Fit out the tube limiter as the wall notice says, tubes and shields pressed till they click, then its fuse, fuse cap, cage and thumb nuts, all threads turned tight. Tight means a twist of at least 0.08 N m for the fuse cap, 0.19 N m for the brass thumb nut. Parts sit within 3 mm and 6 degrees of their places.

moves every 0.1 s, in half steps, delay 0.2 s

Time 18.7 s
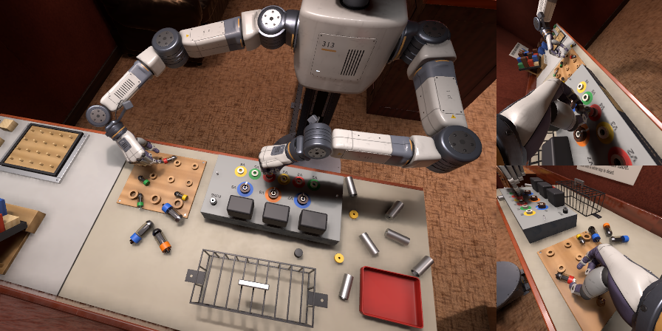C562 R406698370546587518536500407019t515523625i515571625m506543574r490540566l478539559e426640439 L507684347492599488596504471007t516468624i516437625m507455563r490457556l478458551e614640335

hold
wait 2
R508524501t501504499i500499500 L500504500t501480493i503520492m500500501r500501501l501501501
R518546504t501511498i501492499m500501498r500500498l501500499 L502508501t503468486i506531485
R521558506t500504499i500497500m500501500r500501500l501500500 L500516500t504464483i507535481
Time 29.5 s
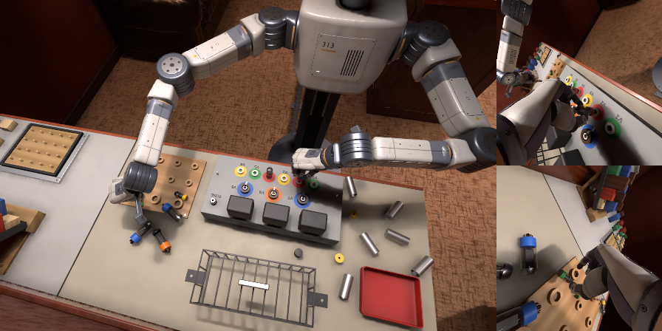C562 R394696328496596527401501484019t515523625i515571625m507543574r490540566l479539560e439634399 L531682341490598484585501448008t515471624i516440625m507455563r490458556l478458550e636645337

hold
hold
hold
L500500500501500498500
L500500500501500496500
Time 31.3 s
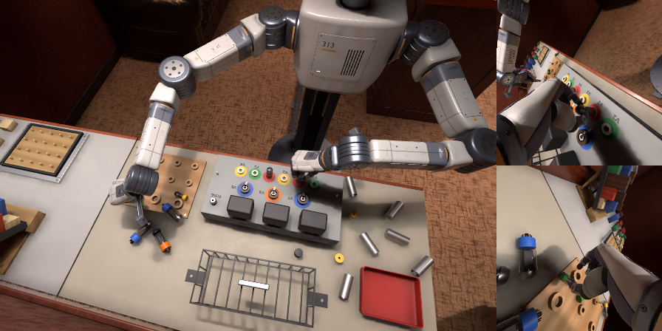C562 R393699328495596527401500483013t515527624i515568624m507543574r490540565l479539559e439636399 L531685341491598485585500448006t515469624i517440625m507455563r490458557l479458551e635646337

R500544500t500495501i500503501m500500501r500500501l500500501 L500532500r500499499
R501532498i499503501 L503536499m500500499
R499518497i499504501 L503534499t506465483l500500499
hold
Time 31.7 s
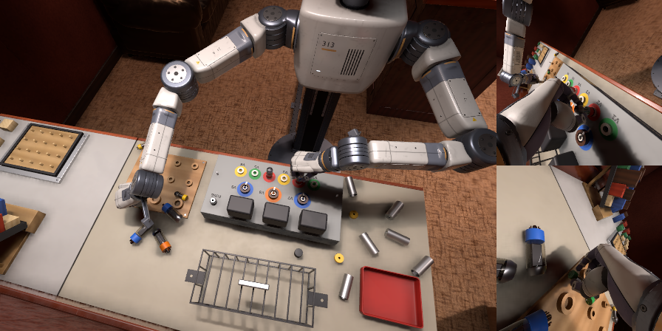C562 R393707328495596526402500482014t515526624i515568625m507544574r490540566l479539559e440640398 L531687341490598484585500448006t514469624i516440625m507455563r490457556l479458551e635647337

L501518498
R499504497501498498500 L501508498
R499502497 L501506498
hold
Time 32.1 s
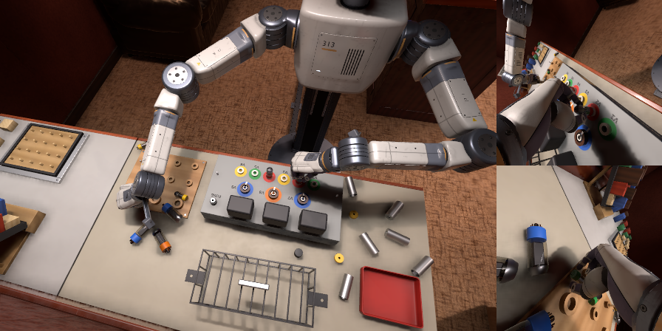C562 R393708328495596526402500481017t515524624i515569625m507544574r490540566l479539560e440640398 L531687341490598484585500448006t514469623i516440625m507455563r490457556l478458551e635647337

hold
hold
hold
L501500498500500500500
hold
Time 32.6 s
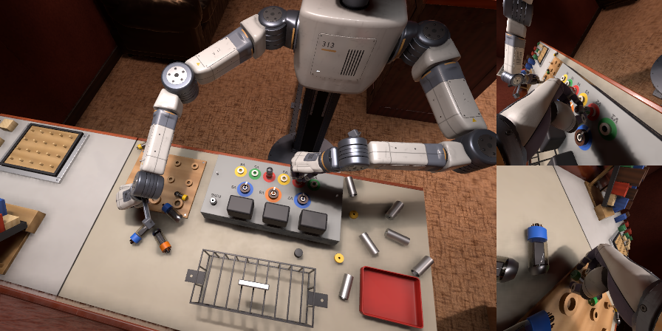C562 R393708328495596526402500481017t515524624i515569625m507544574r490540566l479539560e440640399 L531686341490598485585500448006t514469623i516440625m507455563r490457556l478458551e635647337

hold
L500502500
L500500500
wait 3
Rt500506500i500495500 Lt503474490i504526488
Lt501492498i501508498
Rt500505500i500495500 Lt500501500i499499500
Rt500505500i501495500 Lt500503500i499497500
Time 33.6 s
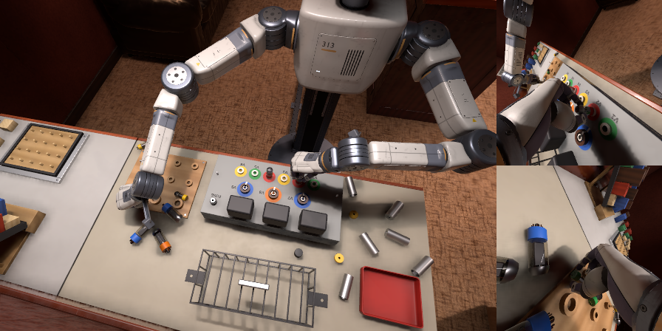C562 R393708328495596526402500481011t515529625i515565625m507544574r490540566l479539560e440640399 L531686341490598485585500448007t515469624i517439625m507455563r490457556l478458551e635647337

Ri501495500 Lt500505500i500495500m500500501
Rt500503499i500497499 Lt500510500i499488500m500500502r500500503l500501501
Rt500506498i500493498m500500498r500500498l500500498 Lt500508500i499490500m500501506r500501504l501502505
Rt501511496i502489496m500500497r500500497l501500497 Li499494500m499500506r500502507l500502504
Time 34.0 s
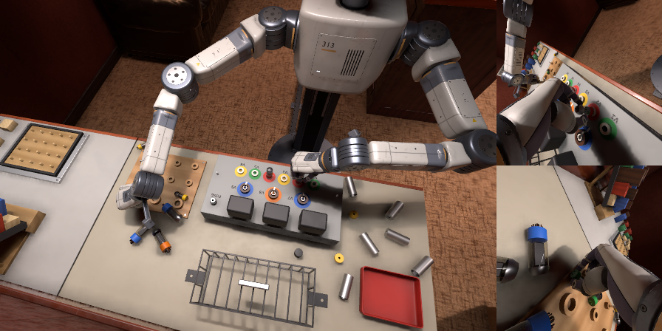C562 R393708328495596526402500481008t515531625i515563626m507544574r490540566l479539560e440640399 L531686341490598485585500448016t514476624i516432625m507455564r490457557l478458551e635647337

Rm500500497 Lt501501501i500499500m499500506r500501504l500501506
Rt501512497i502488497m500500497r500500497l501501497 Lm500500506r499500503
R503494499i501489497m500500497r500500497 L500496500m500501504r500500502l501500504
R510470497498502499500m500500497r500500497l500500498 L498478499498500499500m500500502r500500502
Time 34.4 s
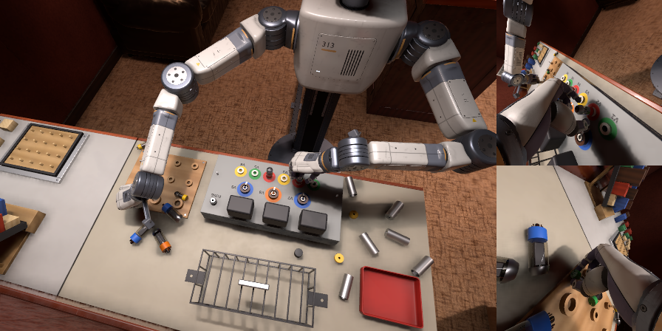C562 R393708328495596526402500481007t515531624i516562625m507544571r490540563l479539556e440640399 L531686341490598485585500448024t515480625i515426625m506456572r490459563l478461558e635647337

R526444493499504496500m500500497r500500497l500500498 L495460496494502500500m500500501
R561428486498510487500 L487448489477508504500r500501501
R594430477497516478500m500500497r500501497l500501498 L480448484459516508500
R615438472496520469500 L475456480449520511500r500501501
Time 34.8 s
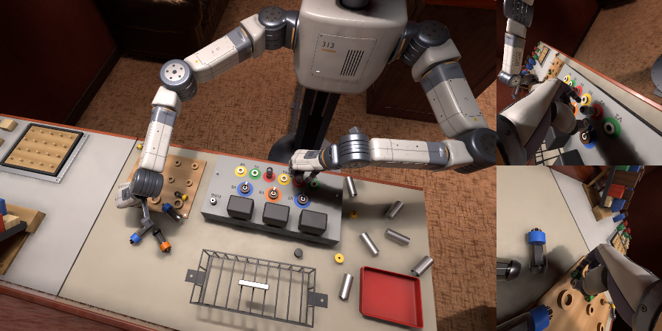C562 R398700326499597525401503484007t515532624i515562626m507544567r491540559l479540554e439636399 L530680340490597480584498446023t515480625i515426625m506457574r490459565l479461560e634644336

R622444470496524464500m500500497l500501498e517474470 L476466478445522512500
R625448471496526458500m500501498r499501499 L478474479445522512500
R624450471497530456500 L479478482445522512500
R624452471496530454500 L479480482445522512500e503486499
